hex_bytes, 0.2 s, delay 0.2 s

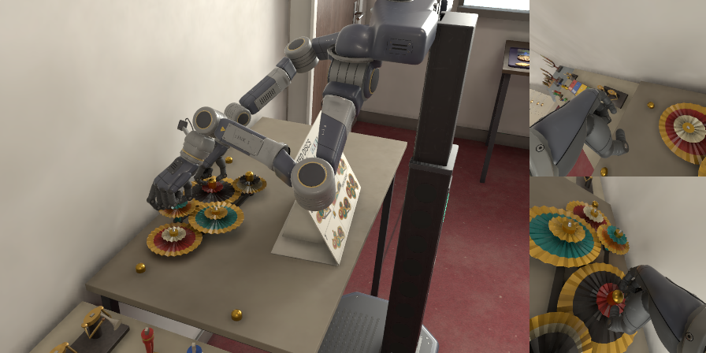R -171 887 1474, 0 100 0, -84 0 -54, 19, tips 17 23 107, 17 70 108, 7 44 73, -10 40 63, -22 40 57. L -228 732 1100, 1 100 0, 83 -1 56, 19, tips 16 -23 107, 17 -71 108, 6 -43 74, -10 -40 66, -21 -39 59. Base. Camera 1735, 0 50 86, 100 0 0

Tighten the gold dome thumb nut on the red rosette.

80280B7FA8087E4535CC6800800800800800800800800800800800810800800800800800800800800800CCD800800800800800800800800800800800800800800800800800800
